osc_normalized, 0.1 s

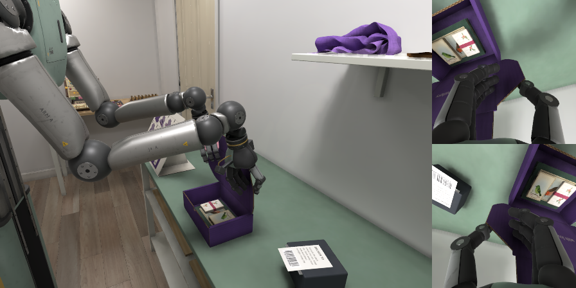R 621 -216 190, 26 3 -96, -52 85 -11, 24, tips 0 -26 145, 23 16 147, 0 16 147, -23 23 147. L 580 42 190, 26 4 -97, 24 97 10, 28, tips 0 29 145, 23 -16 147, 0 -17 147, -23 -24 147. Base. Camera 338 -844 591, 26 90 -36, 96 -28 -1

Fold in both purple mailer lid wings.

[-0.023, 0.016, 0.002, 0.036, 0.011, -0.108, 0.69, 0.000, 0.000, 0.000, 0.000, -0.015, 0.000, 0.000, -0.009, 0.000, 0.000, 0.000, 0.000, -0.022, -0.020, 0.004, -0.027, -0.004, 0.108, 0.65, 0.000, 0.000, 0.000, 0.000, 0.009, 0.000, 0.000, 0.009, 0.000, 0.000, 0.000, 0.000, 0.000, 0.000, 0.000]
